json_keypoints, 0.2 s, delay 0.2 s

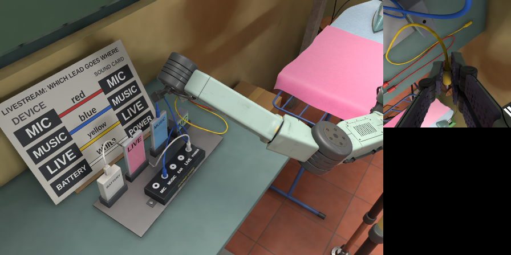R 741 303 194, 37 -58 -73, 79 -22 58, 10. Base. Camera 264 913 810, 42 -57 -71, -80 -60 1
{"arm": {"points": [697.1, 372.7, 281.0, 729.2, 306.8, 184.8, 753.2, 299.9, 202.3]}, "base": [0.0, 0.0, 0.000]}

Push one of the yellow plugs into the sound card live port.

{"arm": {"points": [649.4, 406.9, 269.1, 702.4, 334.6, 188.7, 711.1, 326.2, 204.5]}, "base": [0.0, 0.2, 0.000]}
